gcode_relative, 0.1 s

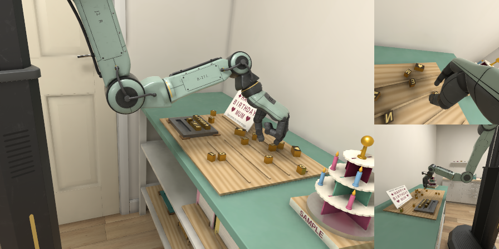R 546 -303 84, 8 1 -100, 32 -95 2, 15, tips 19 32 148, 20 80 150, 8 52 90, -13 48 80. Base. Camera -246 -674 452, 68 63 -38, 70 -71 6

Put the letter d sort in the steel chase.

G91 G1 X0.5 Y-19.6 Z-0.8 A-0.5 B0.3 C-7.4 S15.2
